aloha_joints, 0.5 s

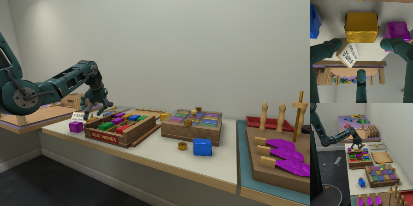R joints -49 10 105 7 -80 -135, 277 371 73, -39 38 -84, -90 -33 28, 72, tips 0 -45 152, 39 22 152, -38 22 152. Torso joints 708. Base. Camera 356 -403 261, 33 92 -21, 94 -34 -4
[-0.860, 0.166, 1.825, 0.117, -1.394, -2.364, 0.49, 0.000, -0.045, 0.152, 0.039, 0.022, 0.152, -0.038, 0.022, 0.152, 0.708, 0.000, 0.000, 0.000]

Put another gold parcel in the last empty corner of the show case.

[-0.860, 0.151, 1.774, 0.117, -1.327, -2.369, 0.46, 0.000, -0.042, 0.153, 0.037, 0.021, 0.152, -0.037, 0.021, 0.152, 0.708, 0.000, 0.000, 0.000]
